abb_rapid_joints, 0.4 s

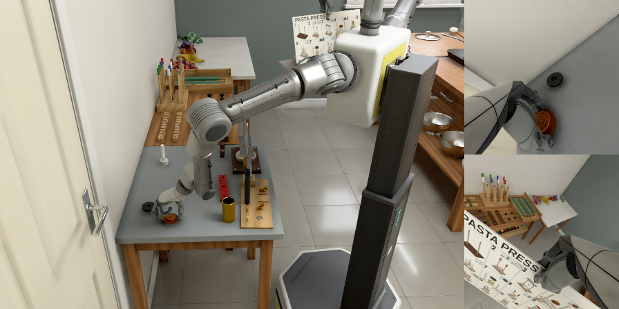R joints 25 111 -15 102 98 -77 39, 501 -623 562, -21 10 -97, 88 -41 -23, 0, tips 17 44 133, 26 56 136, 6 56 135, -11 46 60. L joints 48 72 -115 92 2 -43 145, 511 536 20, 0 0 -100, -77 -64 0, 50, tips 13 -16 134, 26 -82 136, 7 -83 135, -11 -43 70. Torso joints 854. Base. Camera -417 1334 1007, 53 -68 -51, -79 -61 0
T_ROB_R: MoveAbsJ [24.6,111.4,-14.7,101.6,98.1,-76.7,39.0], vmax, fine, tool0;
T_ROB_R: g_MoveTo 0.0;
T_ROB_R: Set_thumb [17.5,43.8,133.4];
T_ROB_R: Set_index [25.6,55.9,135.7];
T_ROB_R: Set_middle [6.5,56.0,135.0];
T_ROB_R: Set_ring [-10.8,46.2,60.3];
T_ROB_L: MoveAbsJ [48.1,71.8,-114.8,92.2,2.0,-42.7,144.7], vmax, fine, tool0;
T_ROB_L: g_MoveTo 50.3;
T_ROB_L: Set_thumb [12.9,-16.0,134.2];
T_ROB_L: Set_index [26.0,-81.6,135.6];
T_ROB_L: Set_middle [7.1,-83.3,135.1];
T_ROB_L: Set_ring [-10.6,-43.5,70.4];
Set_torso [854.1];
Set_base [0.0,0.0,0.0];

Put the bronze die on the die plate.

T_ROB_R: MoveAbsJ [24.6,111.5,-14.7,101.5,98.3,-76.7,38.9], vmax, fine, tool0;
T_ROB_R: Set_thumb [16.5,90.9,102.4];
T_ROB_R: Set_index [16.8,23.9,115.7];
T_ROB_R: Set_middle [4.5,32.6,119.4];
T_ROB_R: Set_ring [-10.7,46.2,60.2];
T_ROB_L: MoveAbsJ [49.4,72.7,-114.8,95.1,3.3,-44.6,143.4], vmax, fine, tool0;
T_ROB_L: g_MoveTo 33.6;
T_ROB_L: Set_thumb [14.6,-39.3,130.0];
T_ROB_L: Set_index [24.8,-69.7,133.4];
T_ROB_L: Set_middle [6.9,-71.2,132.1];
T_ROB_L: Set_ring [-10.6,-43.5,66.0];
